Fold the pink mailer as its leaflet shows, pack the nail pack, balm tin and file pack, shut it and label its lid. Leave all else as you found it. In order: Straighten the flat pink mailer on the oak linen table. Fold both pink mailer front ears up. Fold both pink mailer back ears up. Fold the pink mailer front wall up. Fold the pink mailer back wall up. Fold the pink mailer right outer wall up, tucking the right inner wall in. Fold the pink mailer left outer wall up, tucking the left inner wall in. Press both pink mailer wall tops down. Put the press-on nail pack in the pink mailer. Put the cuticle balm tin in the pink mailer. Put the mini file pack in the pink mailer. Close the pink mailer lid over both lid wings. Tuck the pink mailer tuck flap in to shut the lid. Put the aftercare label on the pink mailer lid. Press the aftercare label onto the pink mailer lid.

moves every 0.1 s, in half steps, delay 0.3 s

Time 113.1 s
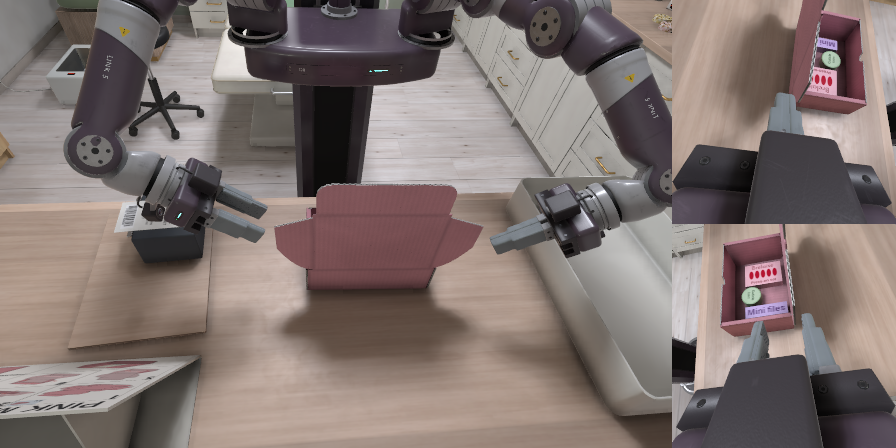C549 R476612348582557500503496400040e443541403 L566617343418558497496500600000e588553402

hold
hold
R542496491506500501500 L497496501502500501500
R583494483511500501500 L494496499
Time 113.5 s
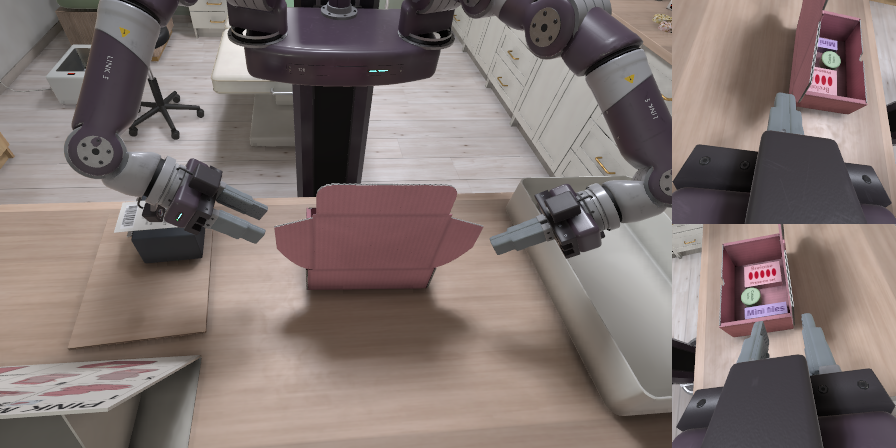C549 R476612347582557500503496400040e443541403 L566617343418558497496500600000e588553402

R599496490
R597498500502502501494
R583498507
R563498507498500499483 L498496505500502500500
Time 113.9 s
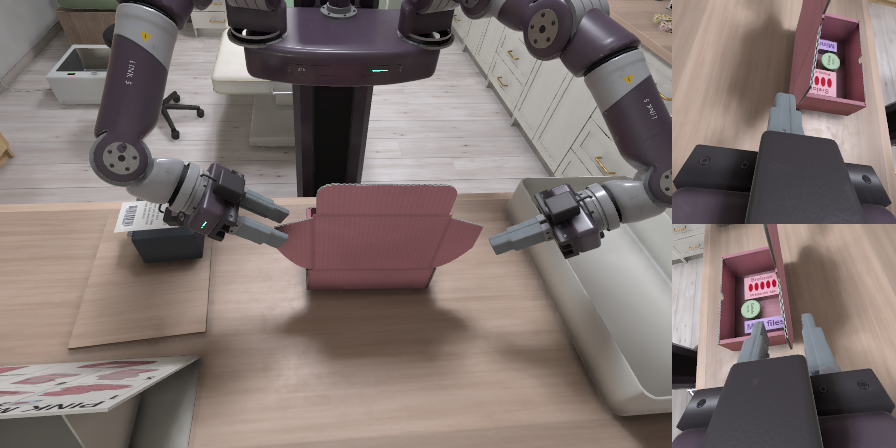C549 R490612344582557503503501400040e450541400 L566616343418557498496499600000e588554401

R540496505
R519498502
hold
hold
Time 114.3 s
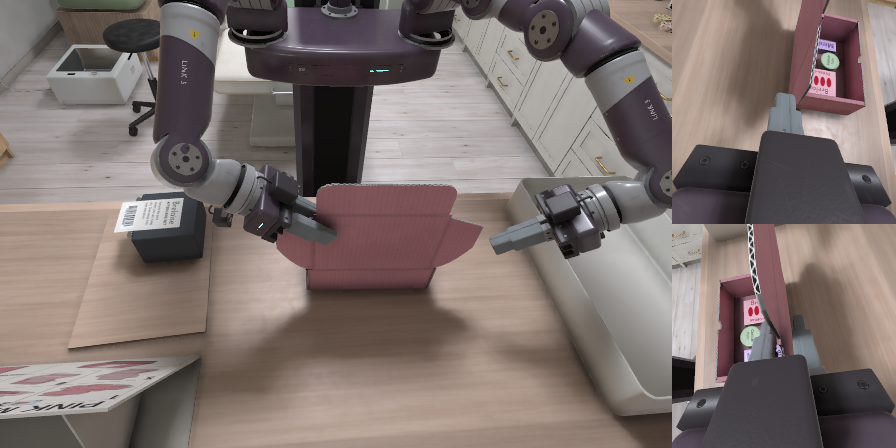C549 R504612345582558503503501400022e457540401 L566616343418557498497499600000e588554401

R498498504500500500478
hold
hold
hold
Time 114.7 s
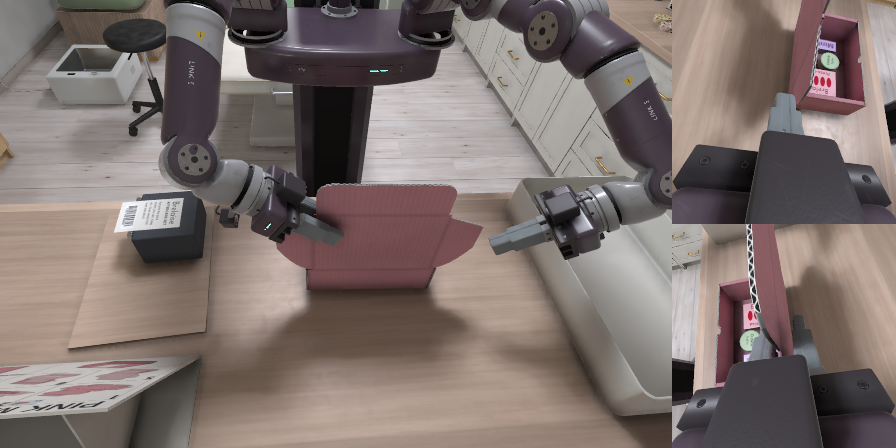C549 R505612345582557503503501400010e458540401 L566616343418557499497499600000e588554401

L497498503
R499504502 L479498508
R499508502 L462498516
L468496521
L484498521501500498517
L485498518
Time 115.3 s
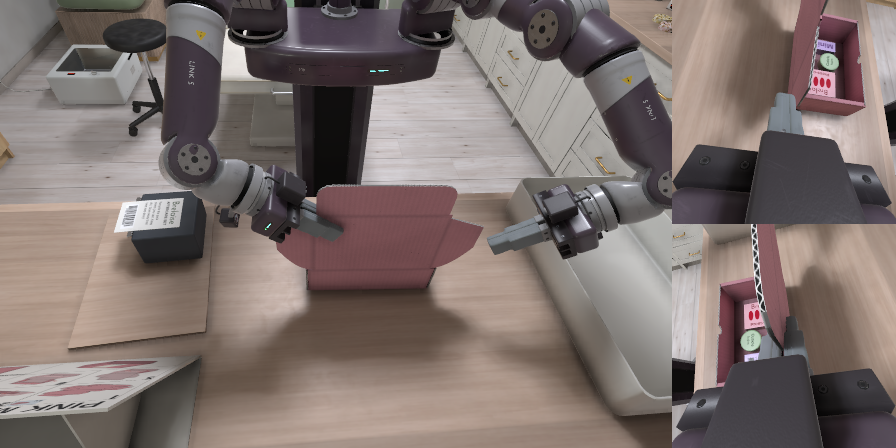C549 R506612345582557503503501400007e458540401 L564616343418557498497499600000e587553401

L479498512500500500534
L471498511
L466498511502500501510
L462498511
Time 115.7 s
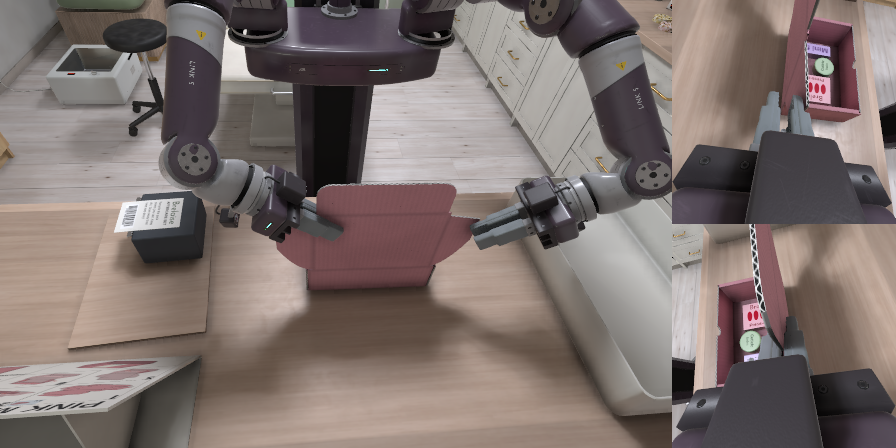C549 R506612345582558504504501400007e458540400 L559616347418558498497499600017e585545402

L461498508500500500508
L457498507
L460498506500500500505
L456498504
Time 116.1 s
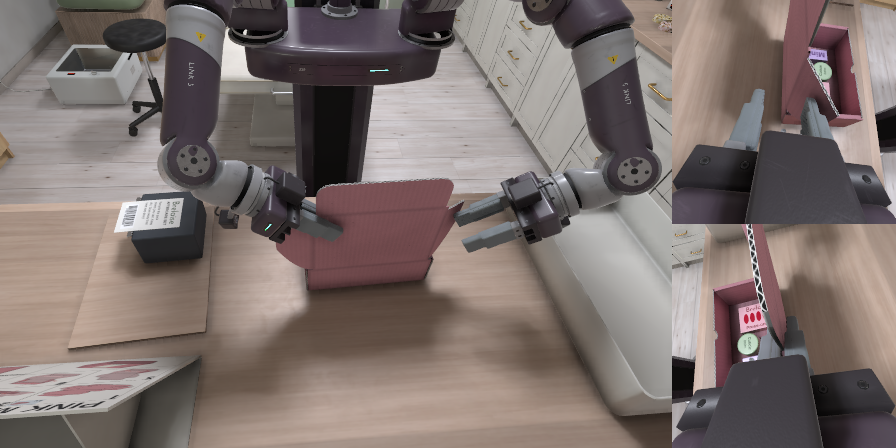C549 R505612345582557504505501400008e458541400 L554616350418558498497499600044e582542403

L456498500500500500489
L460500495
L467498491500498500480
R501508503 L474498490
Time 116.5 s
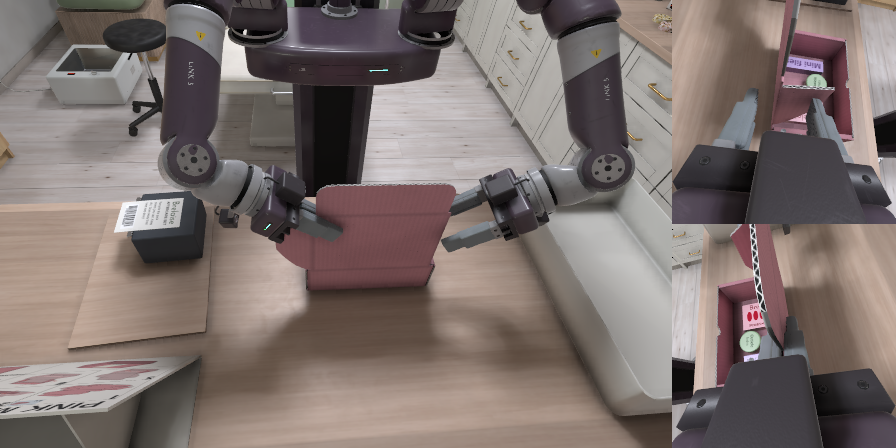C549 R505612345582557503503501400007e458540400 L544616351418558499497499600055e576538402

L484498493
L491498496
hold
hold
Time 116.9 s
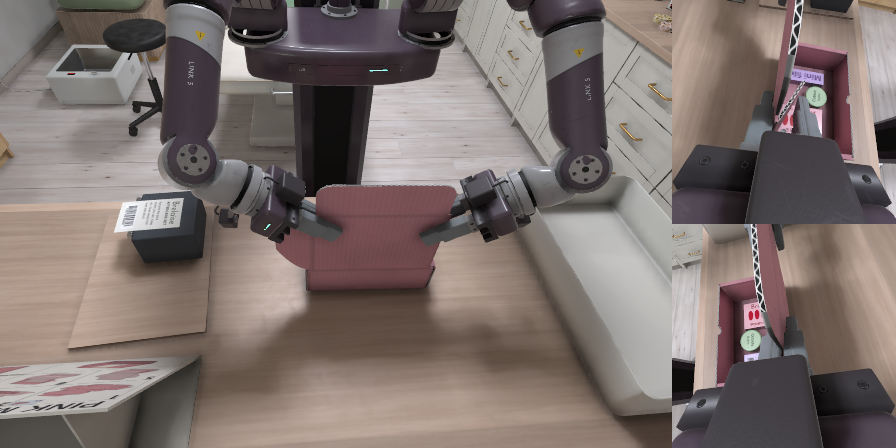C549 R505612345582557503503501400007e458540400 L538616350418558498497499600025e573538401

L500498500500500500475
hold
hold
hold
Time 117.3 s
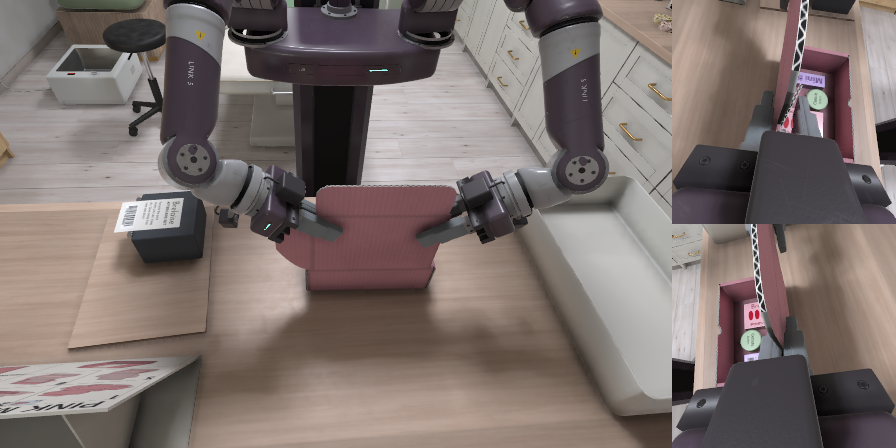C549 R505612345582557503503501400007e458540400 L537616349418558498497499600025e572538401

L497500501
R501504503 L497504501
R501498503 L500508500
L500510500
hold
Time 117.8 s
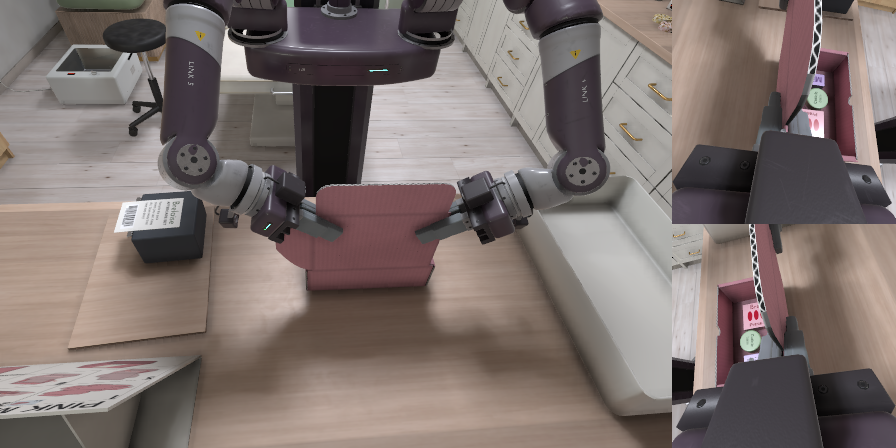C549 R505612345582557503504501400007e458540400 L537616349418558499498498600010e572538401

hold
R502498501500502500513
hold
hold
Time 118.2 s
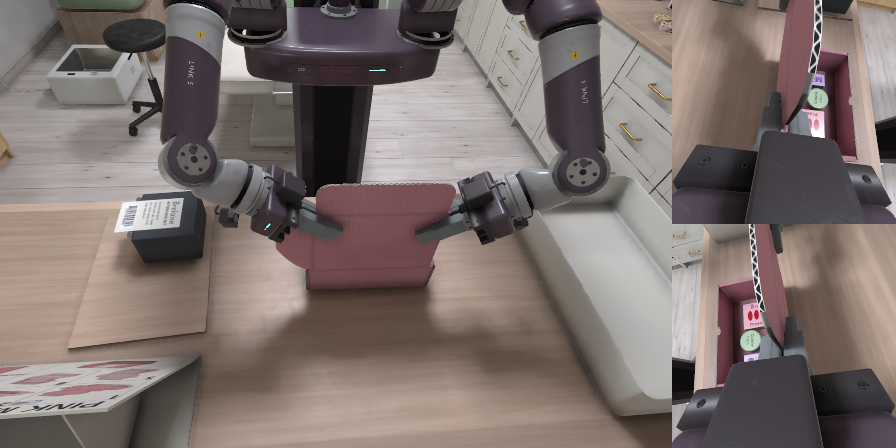C549 R505612345582557503504501400007e459540400 L537616349418557499498499600010e573539401

hold
R474498499500498500500
R432498495500496500500
R402500493500496500500
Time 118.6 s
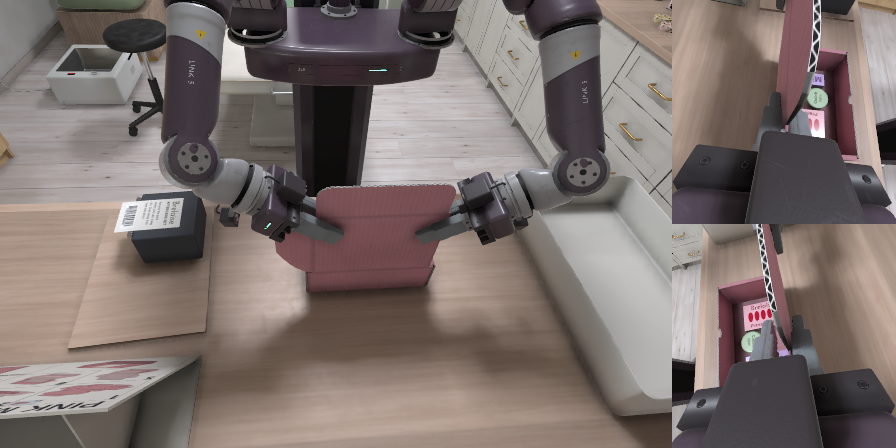C549 R506612345582557503503501400020e459540401 L537616349418557499498499600010e573539401

R395502494
R404504493
R420510492
R449514481500500500496
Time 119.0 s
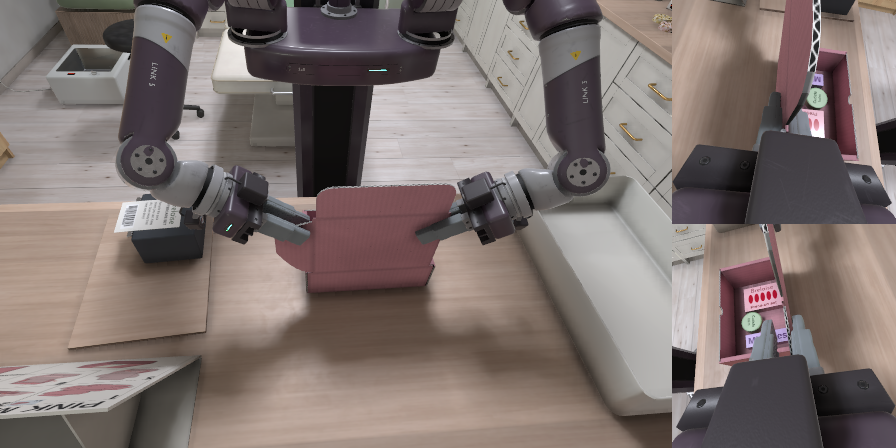C549 R490612344582557505505501400020e452542399 L537616349418557499498499600010e573539401

R483516466
R515514472500500500484e507542485 L499510502
R540506499e522506499
R544498520e524480509
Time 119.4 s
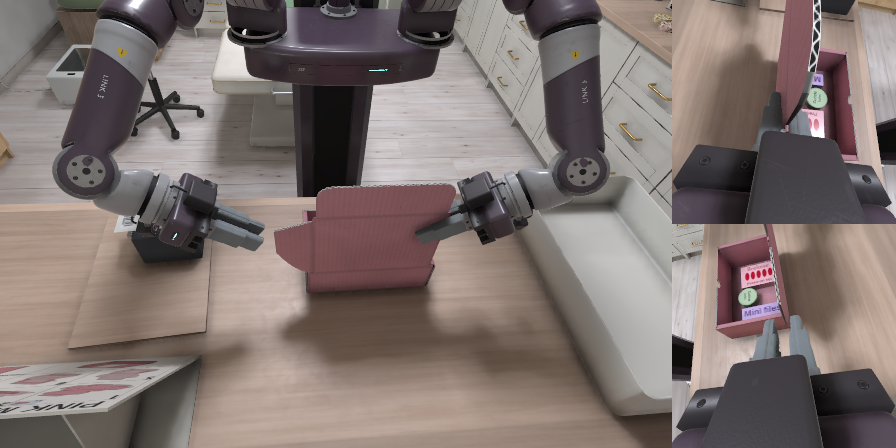C549 R475614341582557505505501400016e442547397 L537616349418557499497499600010e573539401

R526496525
R513500524500500500517
R515500516
R523498513502498501520
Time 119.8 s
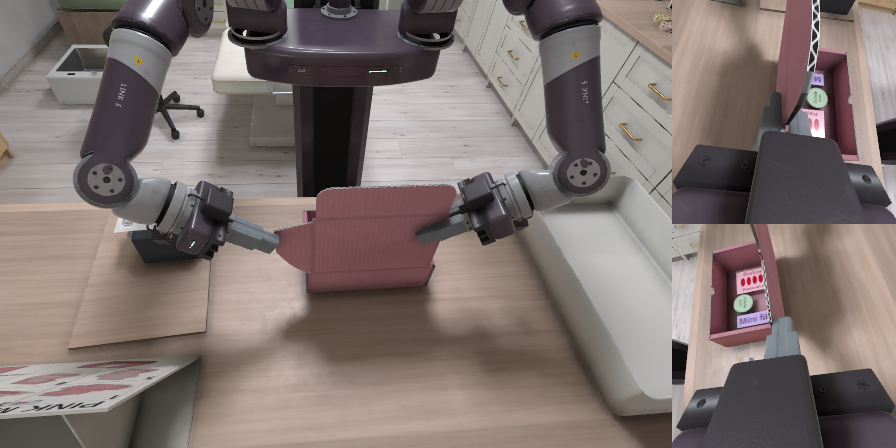C549 R482615341582557505505501400000e446549397 L537616349418557499498499600010e573539401

R529498513
R533498515500500500510
R536498512
R536498512501500498507
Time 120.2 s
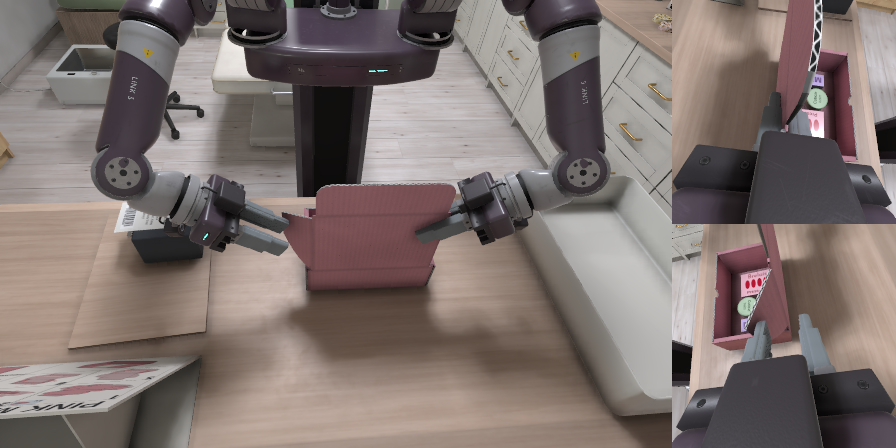C549 R485615344582558505506501400034e447546398 L537616349418557499498498600010e573539401

R539498511
R539498511500500500506
R539498507
R539500502500498500489
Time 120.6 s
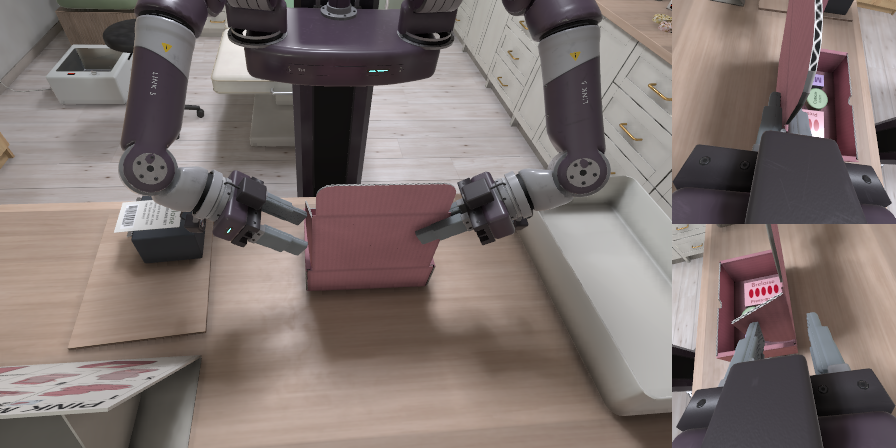C549 R493615346582557505505501400051e451544400 L537616349418557499498499600010e573539401

R538500498500492500500
R531498494500490500472
R522498495
R514500498
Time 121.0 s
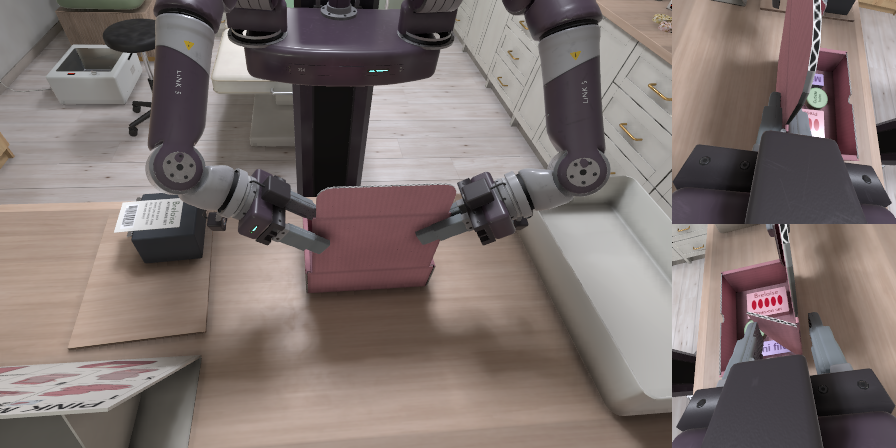C549 R501615347582557507507501400045e456542400 L537616349418557498497499600010e573539401

hold
hold
R500498500500502500475
hold
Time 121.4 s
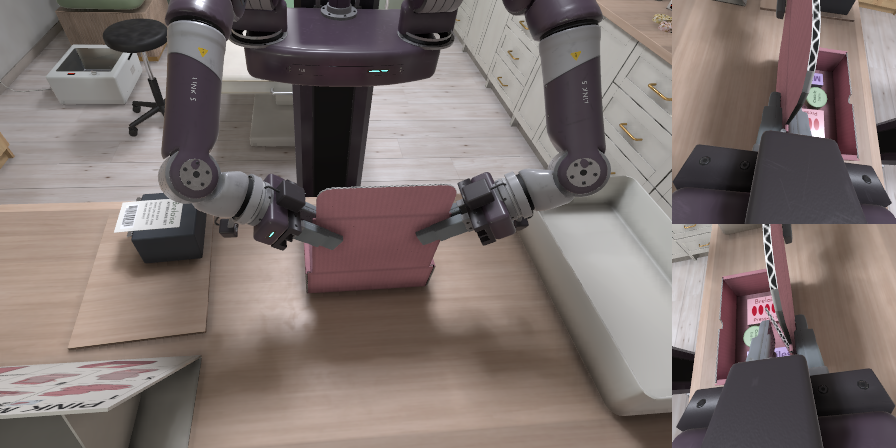C549 R505615346581557510511501401025e459544398 L537616349418557498497499600010e573539401

hold
hold
R499498502498500499500
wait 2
R500500509489500499500 L498504510489494499500
R499500517479500497500 L494502522478492499500
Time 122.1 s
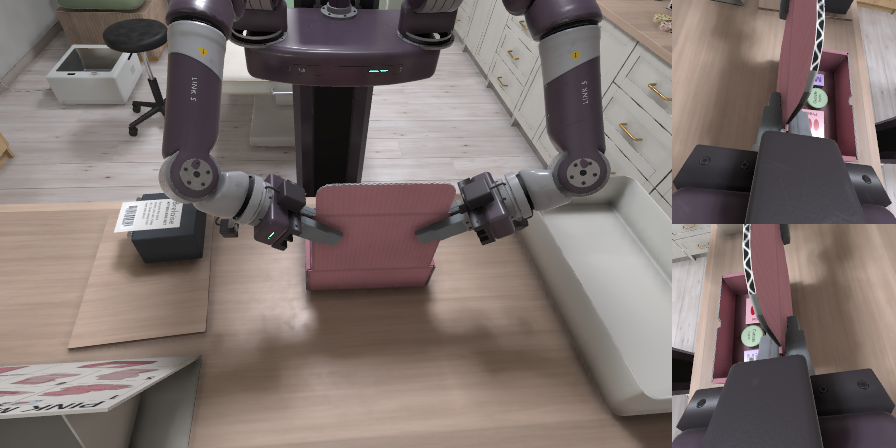C549 R505615346581557509511501401009e459544398 L537616349418557499498499600010e573539401

R499502526470502497500 L496502529470494497500
R500502529469502497500 L496504529469496497500
R500504524472502498500 L497506525470496497500
R500504520477502498500e500496529 L498506519477498498500e501492507
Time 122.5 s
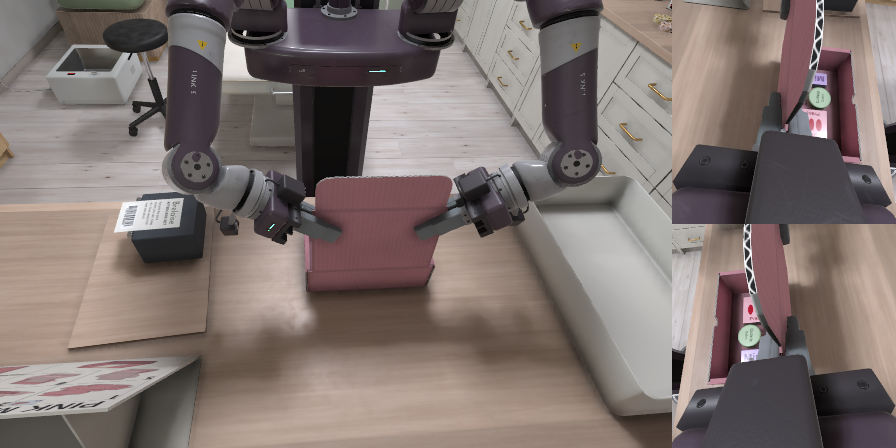C549 R505616348582557504511490401009e458542401 L537616352418557491496509599010e573535403

R501504516479502497500 L497506516480498500500e501492507
R501504516481500498500e500498513 L497504516480498500500e501496512
R501504516481500498500e501498518 L497506516480498500500e502500505
R501504516481502498500 L497506516480498500500
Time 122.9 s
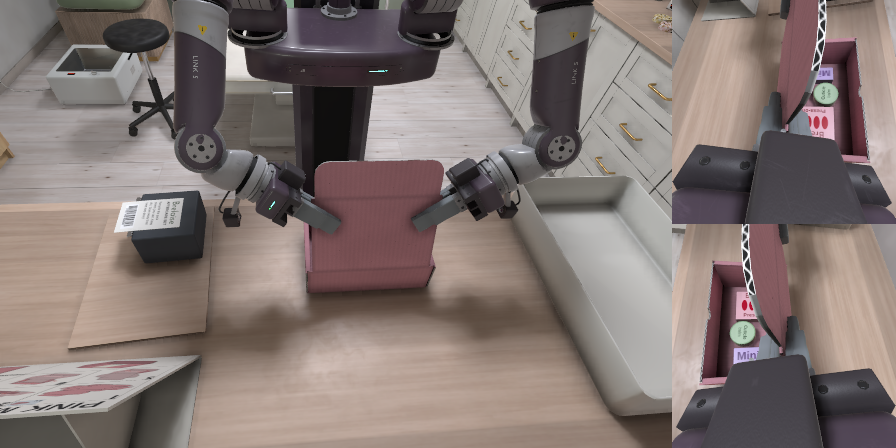C549 R505617353582556492511470405009e458538408 L536617356419555480496529596010e573530407

R501504516481502498500 L497506516480498500500
R501506516480502495500 L497508516480498500500
R501510518476500495500 L496512518476498500500
R500510520473500496500 L497514521473498501514
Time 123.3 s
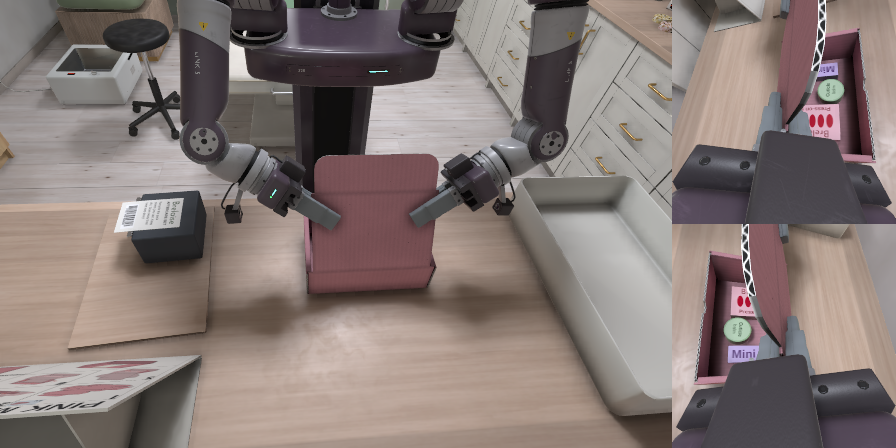C549 R504618356582554484511457410009e458537413 L536619359420553471496543590010e574528409

R502506514484502497500 L498508514482498501500
R501502507
R501500503498500499500
R501502503496500498500 L504500502497500501500
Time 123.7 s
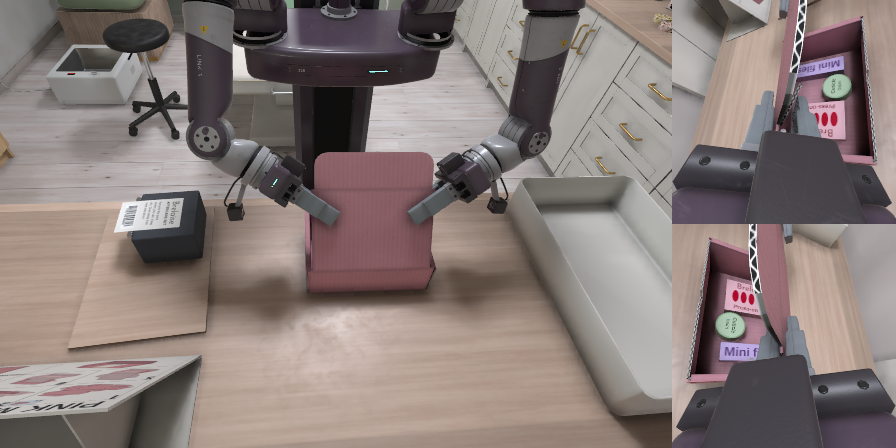C549 R504620359583550474510442419009e458538417 L536621363420547462496558581024e575530411

R499506511486500498500 L532506512485500500500
R499514517473500496500e498510505 L563514522474500499500
R501516518469500497500e497512501 L581516526470500497500
R500514515472502498500e497514501 L578510522475500497500e537520510
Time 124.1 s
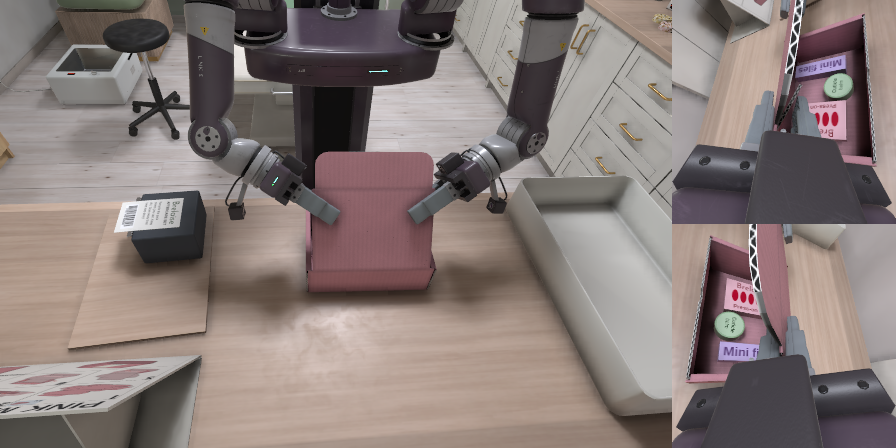C549 R504621360583548473510439421009e458538418 L537621363420546461496561579024e575530411

R499510513479500497500e498512499 L535482514
R498508508486500498500e499508493 L485452504501498498476e478454519
R498504505492500498500e500506496 L442444506508496497500e447438520
R496500505 L420448516511496496500
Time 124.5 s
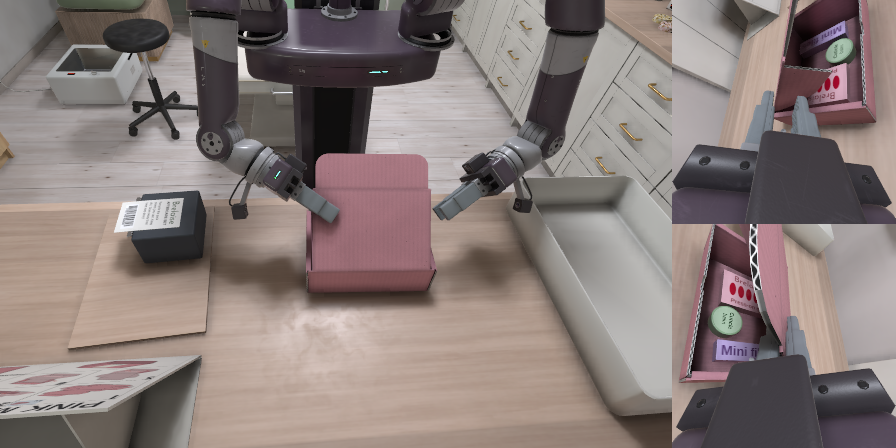C549 R505624363584541464509424435009e457541419 L552624368421539452496575566024e587536415

R497498503 L411454521509496495500
L408462524508498497500
L407468526509498500500
L404472527510498498500
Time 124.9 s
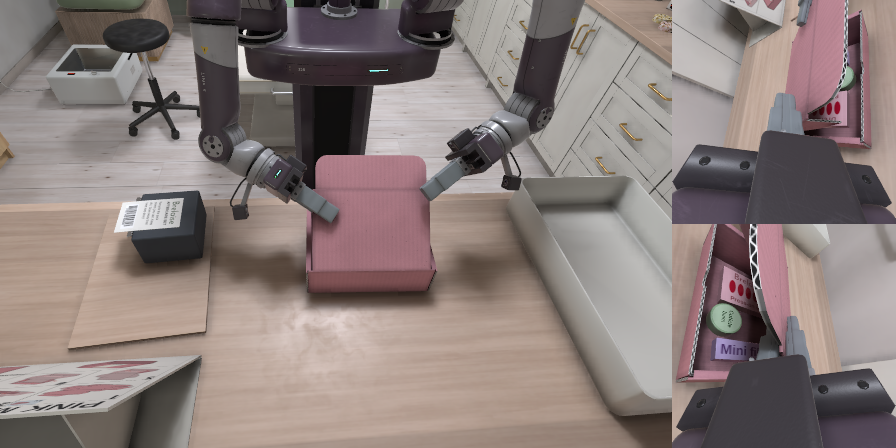C549 R504625364584539462509421439009e457542419 L540613370424543452496571570000e578524419

L403476528510498498500
L403480530510498498500
L405488529508496497500
L416496530507496499500
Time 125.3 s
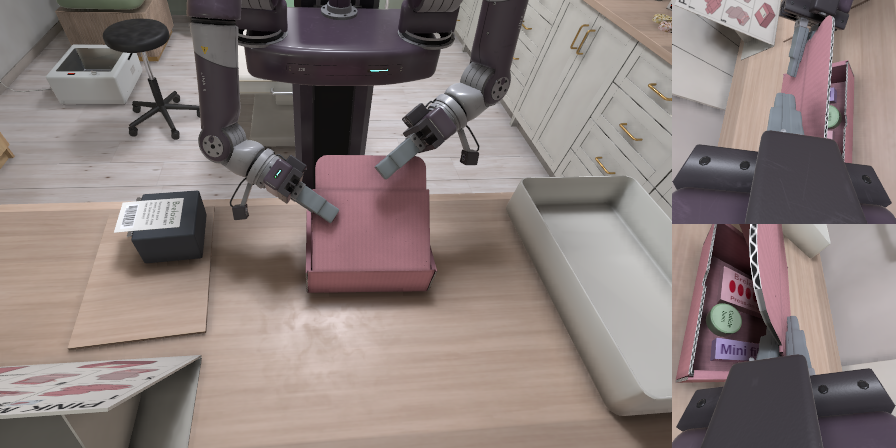C549 R504625364584539462509421439009e457542419 L520606375426549453497566575000e563514424

L448512536
L481528542502500501500
L497544536
L499558526
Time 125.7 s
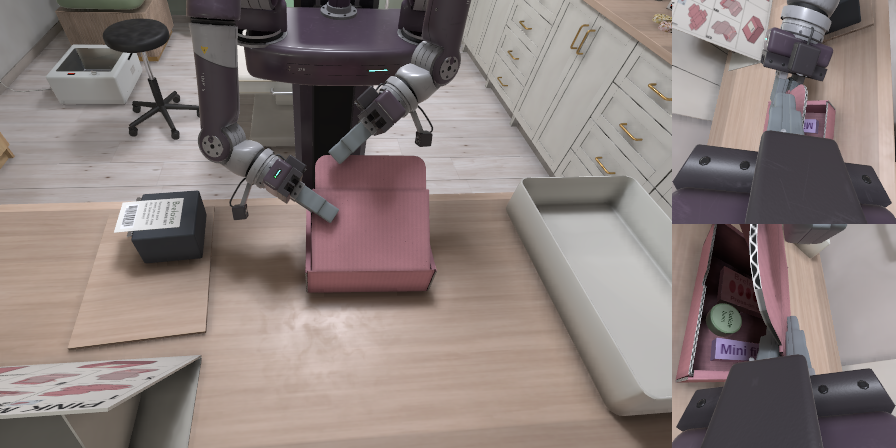C549 R504625364584539462509421439009e457542419 L501605382428553454495562578000e548509430

L501564507
L504564491503502499500
L505550480
L505536476
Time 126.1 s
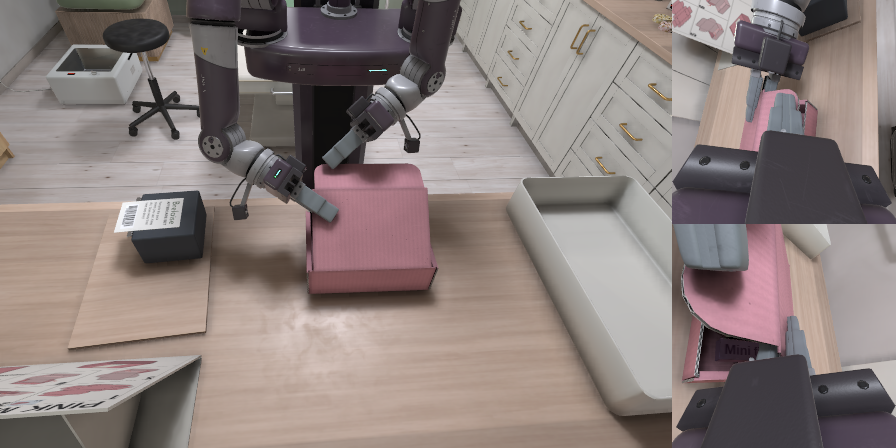C549 R504625364584539462509421439009e457542419 L500615387428552454495562578000e545515427

R500498504496500498500 L505526476
R500502509492500498500 L503526479
R500508513486500498500e497514492 L501526487
R500512513479500497500e496516485 L502526496
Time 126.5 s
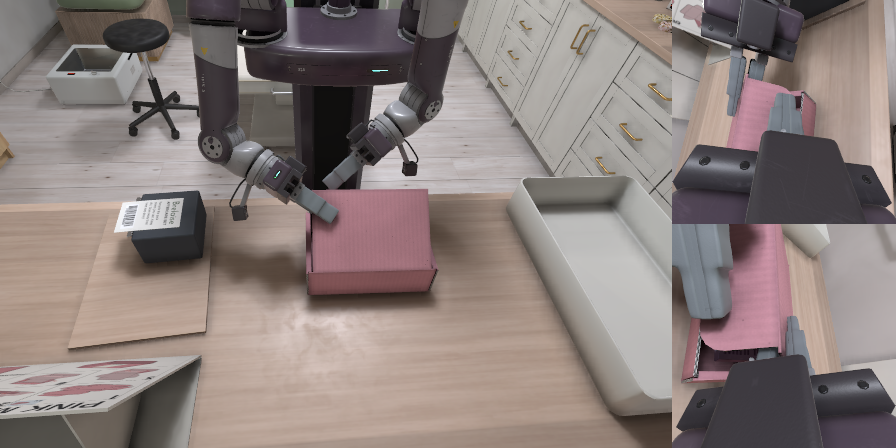C549 R504625363584539462509421439009e457542419 L501624383428552455496562579000e545525420

R500514513479500497500e498518481 L501524503
R500514513479498497500e497520483 L500520504
R500512513479498497500 L499514506
R500512513481500498500 L499508511
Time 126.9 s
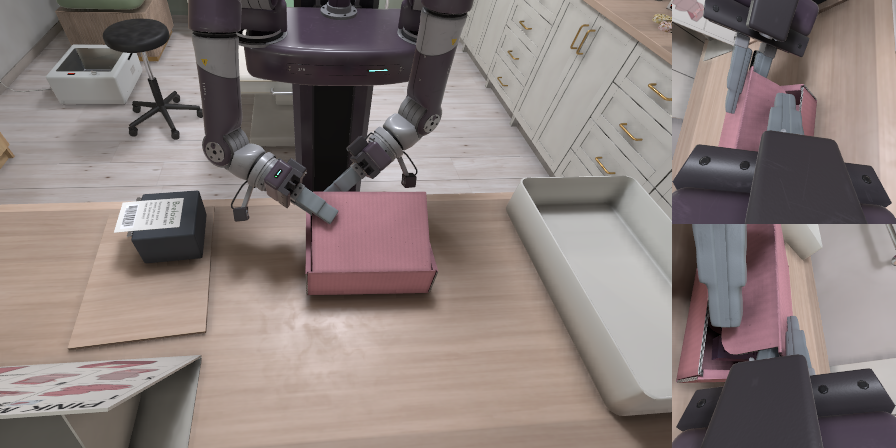C549 R504628365584533456508414450009e457545417 L501630381428553455496561579000e545531416

R499510513485500500500 L499498513
R499510511489498499500 L499490513
L499492511
hold
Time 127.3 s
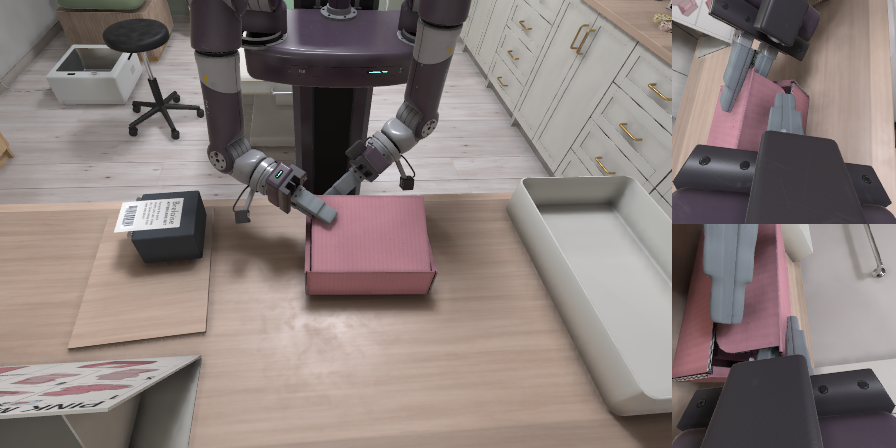C549 R504630366584525452507407463009e456549415 L501633383428553455496561579000e544534416

R501500503
hold
L505492504
L524464515500504500500
L547436522500506500500
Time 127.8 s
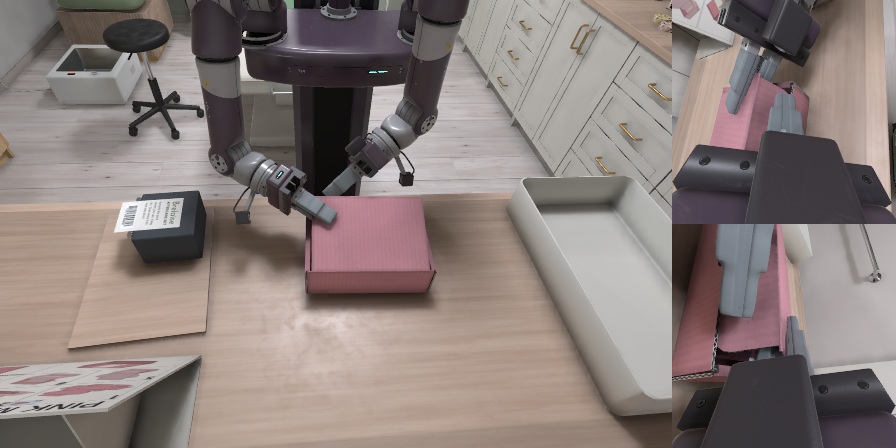C549 R504631367585524452507406466009e456552415 L501632384428553455496561579000e544533417

L562436504
L566452480
L560484455
L550514444
